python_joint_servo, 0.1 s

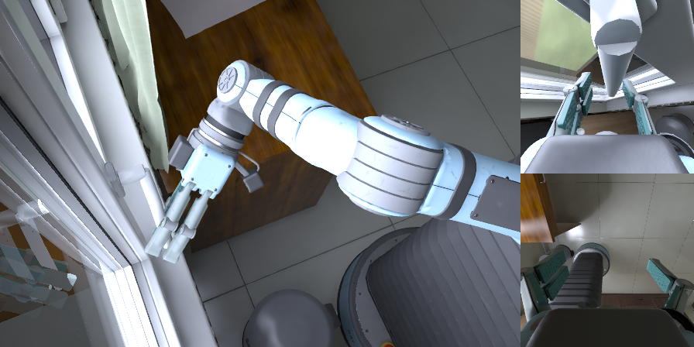R joints 70 0 46 0 -115 0, 552 -212 1127, 0 0 -100, 0 -100 0, 120. L joints -45 123 77 -101 86 -109, 253 687 1205, -48 70 -52, 67 -9 -74, 51. Torso joints 489. Camera 54 684 1943, 30 -20 -93, -39 -92 7
right.servo_j([1.213, 0.001, 0.796, 0.000, -2.009, 0.000])
right.gripper.move(0.120)
left.servo_j([-0.777, 2.149, 1.347, -1.765, 1.506, -1.896])
left.gripper.move(0.051)
torso.move(0.489)

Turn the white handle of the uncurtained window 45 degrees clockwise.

right.servo_j([1.219, 0.001, 0.781, 0.001, -2.001, 0.001])
left.servo_j([-0.774, 2.170, 1.376, -1.748, 1.522, -1.875])
left.gripper.move(0.070)
